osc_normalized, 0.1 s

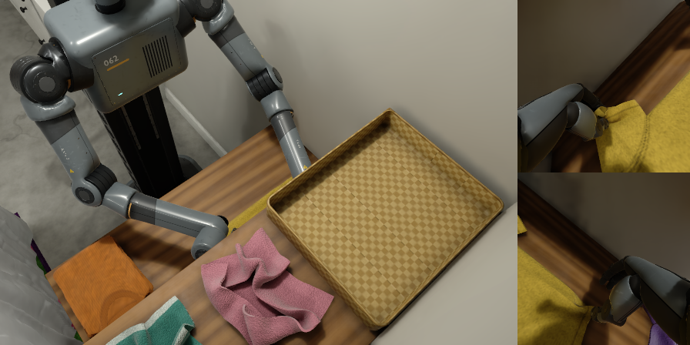R 668 -104 854, 6 1 -100, 100 0 6, 45, tips 17 16 123, 26 78 125, 6 78 125, -15 78 121. L 722 198 835, 14 -6 -99, -94 30 -15, 0, tips 16 -47 120, 24 -57 124, 6 -57 124, -13 -52 121. Base. Camera 875 -259 2010, -37 33 -87, 64 77 2

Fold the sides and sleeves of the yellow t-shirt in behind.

[0.000, 0.000, 0.000, 0.000, 0.000, 0.000, 0.05, 0.000, 0.000, 0.000, 0.000, 0.000, 0.000, 0.000, 0.000, 0.000, 0.000, 0.000, 0.000, -0.018, 0.002, 0.044, -0.001, -0.007, 0.023, 1.00, 0.000, 0.000, 0.000, 0.000, 0.000, 0.000, 0.000, 0.000, 0.000, 0.000, 0.000, 0.000, 0.000, 0.000, 0.000]
